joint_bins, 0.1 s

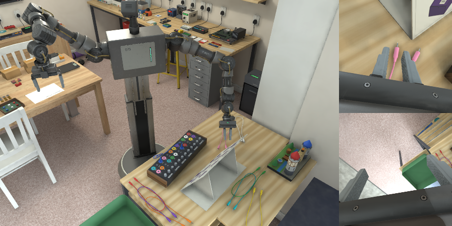R joints -4 135 8 109 -74 43 121, 372 -513 1388, 0 0 -100, 0 100 0, 110. L joints 52 62 -118 77 18 -2 -94, 518 496 864, 67 -22 -71, -31 -95 0, 24. Torso joints 925. Base. Camera 1660 -232 2115, -76 21 -62, 28 96 -2

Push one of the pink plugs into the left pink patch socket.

128 128 128 128 128 128 128 255 127 127 128 127 128 128 128 56 128 128 128 128
